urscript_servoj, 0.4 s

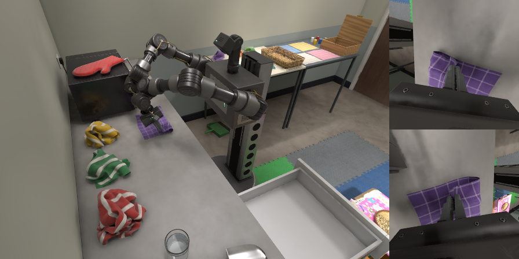R joints 125 7 -136 82 -65 60 -115, 516 -160 950, -38 1 -93, -93 -1 38, 6. L joints 122 -8 -132 70 -62 66 75, 516 33 949, -37 -1 -93, 93 0 -37, 2. Torso joints 607. Camera 766 1015 1739, -33 -70 -63, -90 43 0
servoj([2.1752, 0.1174, -2.3694, 1.4334, -1.1269, 1.0524, -2.0033]) # right
rq_move(241) # right
servoj([2.1269, -0.1406, -2.3057, 1.2274, -1.0848, 1.1548, 1.3029]) # left
rq_move(251) # left
set_torso([0.607])

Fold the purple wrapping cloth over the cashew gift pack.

servoj([2.1740, 0.1197, -2.3671, 1.4366, -1.1259, 1.0484, -2.0004]) # right
rq_move(207) # right
servoj([2.1275, -0.1398, -2.3036, 1.2294, -1.0854, 1.1531, 1.3042]) # left
rq_move(200) # left
